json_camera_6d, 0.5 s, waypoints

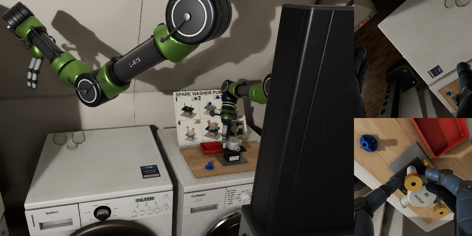R 234 92 1403, -1 89 45, 29 -43 85, 36, tips 0 -27 146, 12 26 147, -12 26 146. L -473 -146 1064, -6 87 48, 45 -41 79, 126, tips 0 75 145, 12 -74 147, -12 -74 147. Base. Camera 772, 3 -92 -40
{"right": {"position": [0.234, 0.092, 1.403], "rotation": [-0.957, -0.136, 0.254, 0.289, -0.434, 0.853], "gripper": 0.036, "thumb": [0.000, -0.027, 0.146], "index": [0.012, 0.026, 0.147], "middle": [-0.012, 0.026, 0.146]}, "left": {"position": [-0.473, -0.146, 1.064], "rotation": [-0.890, -0.269, 0.368, 0.451, -0.408, 0.793], "gripper": 0.126, "thumb": [0.000, 0.075, 0.145], "index": [0.012, -0.074, 0.147], "middle": [-0.012, -0.074, 0.147]}, "base": [0.000, 0.000, 0.000]}

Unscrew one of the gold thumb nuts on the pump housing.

{"right": {"position": [0.234, 0.091, 1.405], "rotation": [0.057, -0.395, 0.917, 0.998, 0.001, -0.061], "gripper": 0.036, "thumb": [0.000, -0.027, 0.145], "index": [0.012, 0.026, 0.147], "middle": [-0.012, 0.027, 0.146]}, "left": {"position": [-0.473, -0.146, 1.065], "rotation": [-0.890, -0.269, 0.368, 0.451, -0.408, 0.794], "gripper": 0.126, "thumb": [0.000, 0.075, 0.145], "index": [0.012, -0.074, 0.147], "middle": [-0.012, -0.074, 0.147]}, "base": [0.000, 0.000, 0.000]}
